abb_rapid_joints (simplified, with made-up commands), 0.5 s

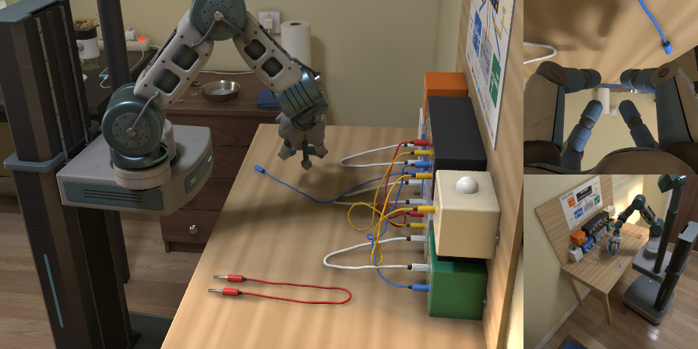R joints 66 -84 33 117 -50 19 -112, 374 188 881, -20 70 -68, -82 26 51, 39, tips 0 -29 157, 29 0 158, 0 29 158, -29 0 157. Torso joints 557. Base. Camera 676 -1212 1551, -24 85 -47, 97 25 -5
MoveAbsJ [66.2,-84.1,33.2,117.1,-50.3,18.6,-112.0], v10, fine, tool0;
g_MoveTo 38.6;
Set_thumb [0.0,-29.0,157.2];
Set_index [28.5,0.0,157.7];
Set_middle [0.0,28.6,157.6];
Set_ring [-28.5,0.0,157.5];
Set_torso [557.1];
Set_base [0.0,0.0,0.0];

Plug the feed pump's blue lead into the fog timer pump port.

MoveAbsJ [58.5,-83.8,37.5,112.6,-54.0,34.6,-125.5], v150, fine, tool0;
g_MoveTo 38.7;
Set_middle [0.0,27.8,157.5];
Set_torso [553.1];
